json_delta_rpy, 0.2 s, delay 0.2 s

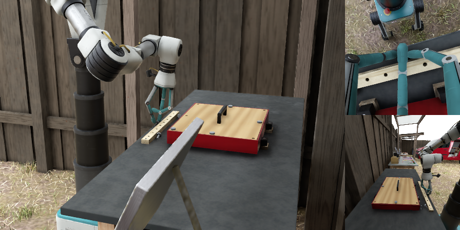R 303 10 20, -17 0 -98, 69 71 -12, 33, tips 0 -17 200, 15 9 200, 30 -17 160. Base. Camera 883 -1418 521, -33 90 -30, 94 34 0

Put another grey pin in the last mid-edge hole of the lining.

{"arm": {"grip": 0.16, "thumb": {"thumb_x": 0.0, "thumb_y": 2.9, "thumb_z": 1.1}, "index": {"index_x": -3.0, "index_y": -2.1, "index_z": 1.1}}}
